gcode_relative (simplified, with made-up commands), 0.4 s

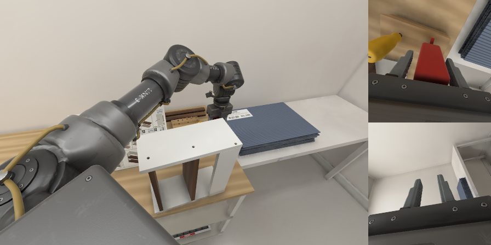R 250 -610 320, 99 -15 0, 0 0 -100, 32. L 668 275 163, -2 0 -100, 84 -54 -2, 66. Base. Head 38 42. Camera 116 52 696, 59 46 -67, 61 -79 0

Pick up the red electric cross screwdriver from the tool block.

T2 G91 G1 X0.1 Y0.3 Z-7.6
